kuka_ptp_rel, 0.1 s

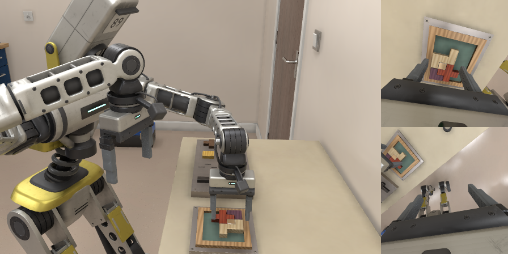R joints 125 50 -95 109 -61 103 -119, 370 -201 273, 0 0 -100, 0 -100 0, 110. L joints 78 10 -77 70 -105 96 -9, 510 21 55, 1 0 -100, -92 -39 -1, 76. Torso joints 358. Base. Camera 779 -732 620, -42 83 -37, 89 46 0

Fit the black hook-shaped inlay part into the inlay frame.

L: PTP_REL {A1 -0.29, A2 3.55, A3 0.52, A4 5.37, A5 0.72, A6 0.96, A7 1.70}
